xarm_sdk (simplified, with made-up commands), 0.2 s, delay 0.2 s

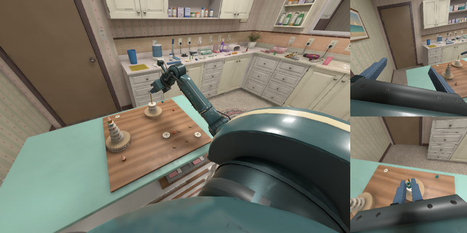R 606 -377 1055, 75 14 -65, 18 -98 0, 14. L 338 367 1315, 93 -35 -7, -35 -86 -38, 110. Base. Head -43 40. Camera 91 -58 1362, 56 -52 -64, -68 -73 0
right.set_servo_cartesian([605.6, -376.7, 1055.3, 179.8, -49.5, 10.5])
right.set_gripper_position(109)
left.set_servo_cartesian([337.9, 367.4, 1315.1, -100.5, -67.4, -101.1])
left.set_gripper_position(850)
base.move(0.0, 0.0, 0.0)
head.move(-43.1, 40.0)

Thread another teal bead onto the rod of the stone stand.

right.set_servo_cartesian([629.6, -370.4, 1049.6, 179.8, -49.6, 10.6])
right.set_gripper_position(86)
left.set_servo_cartesian([337.6, 367.2, 1315.0, -100.5, -67.4, -101.1])
base.move(-0.1, -0.1, 0.0)
